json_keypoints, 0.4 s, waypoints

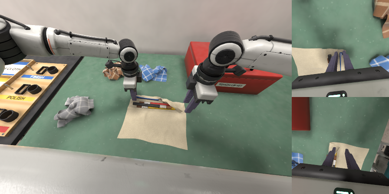R 391 -152 881, 0 0 -100, -100 2 0, 40. L 462 102 819, 0 0 -100, 100 8 0, 21. Base. Head 6 54. Camera 142 7 1269, 58 6 -81, 10 -99 0
{"right": {"points": [391.3, -152.2, 1000.7, 421.4, -152.5, 880.8, 361.6, -151.3, 880.7]}, "left": {"points": [462.3, 102.4, 939.4, 482.2, 103.6, 819.3, 441.3, 100.4, 819.5]}, "base": [0.0, 0.0, 0.000], "head": [0.101, 0.949]}

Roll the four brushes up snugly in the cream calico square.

{"left": {"points": [462.6, 109.4, 938.4, 482.5, 110.6, 818.3, 441.6, 107.4, 818.5]}}
